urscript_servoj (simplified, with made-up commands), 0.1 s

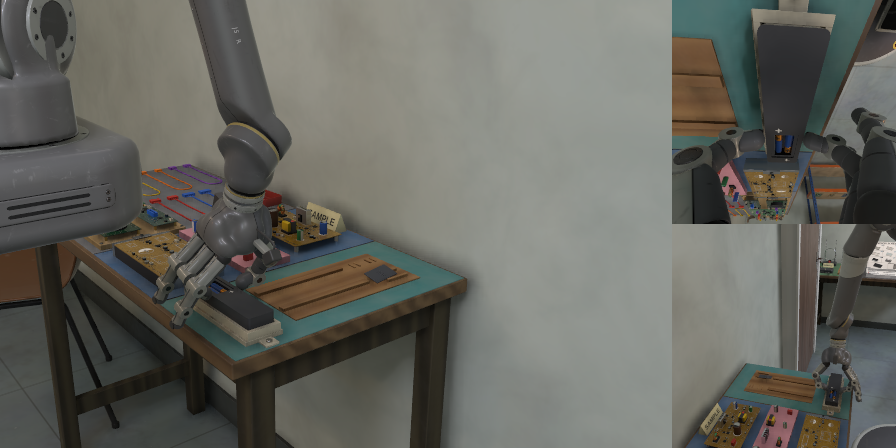R joints -38 54 -19 127 -69 -39 -64, 408 219 38, -3 33 -94, -100 -2 3, 46, tips 0 -35 157, 30 96 175, 0 34 160, -30 96 175. Torso joints 894. Base. Camera -115 -719 521, 59 74 -33, 78 -62 1
servoj([-0.6699, 0.9340, -0.3294, 2.2179, -1.1972, -0.6838, -1.1164])
rq_move(178)
set_thumb([0.000, -0.035, 0.157])
set_index([0.030, 0.096, 0.175])
set_middle([0.000, 0.034, 0.160])
set_ring([-0.030, 0.096, 0.175])
set_torso([0.894])
set_base([0.000, 0.000, 0.0000])

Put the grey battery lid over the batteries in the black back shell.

servoj([-0.6693, 0.9347, -0.3294, 2.2177, -1.1960, -0.6843, -1.1175])
rq_move(176)
set_thumb([0.000, -0.036, 0.157])
set_index([0.030, 0.111, 0.168])
set_ring([-0.030, 0.110, 0.167])
